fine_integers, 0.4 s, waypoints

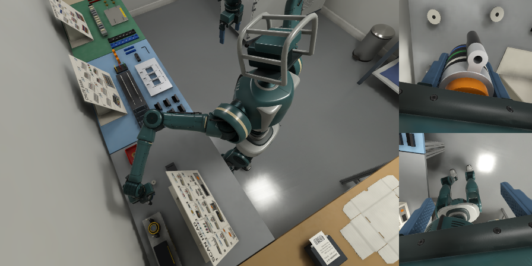R 324 -138 1352, 0 0 -100, 0 -100 0, 110. L 195 667 967, 0 0 -100, -36 -93 0, 56. Base. Camera -145 578 2004, 32 -31 -90, -75 -66 -5
32403,-13849,135183,-31409,6,-5,11000,19459,66713,96700,30880,-5696,-49,5586,0,0,0

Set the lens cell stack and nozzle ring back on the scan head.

32382,-13860,135154,-31401,7,-7,11000,15424,69831,103700,30866,-5837,73,4359,-29,-25,0
